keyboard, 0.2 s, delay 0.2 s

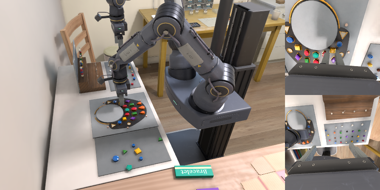R -117 463 1013, 0 100 0, -26 0 97, 110. L -102 676 829, 0 100 0, -24 0 97, 17. Camera 1497, 0 61 79, 100 0 0

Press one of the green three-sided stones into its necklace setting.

L> d2 r15 s14 e1
